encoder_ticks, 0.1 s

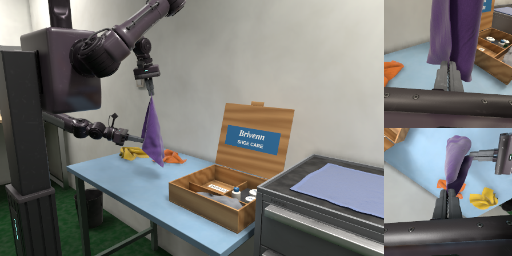R joints 133 19 -107 116 -71 22 141, 420 -25 418, 22 1 -97, -70 70 -15, 2. L joints -10 48 -56 121 19 -5 21, 382 17 193, 72 -65 -24, -67 -74 -1, 2. Torso joints 860. Base. Camera -363 -1035 523, 71 68 -21, 69 -72 0
3559,2269,828,3369,1246,2299,3651,2,1937,2600,1416,3426,2268,1990,2283,2,860,0,0,2048

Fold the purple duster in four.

3558,2270,827,3369,1246,2298,3652,0,1938,2613,1420,3434,2260,1985,2292,0,860,0,0,2048
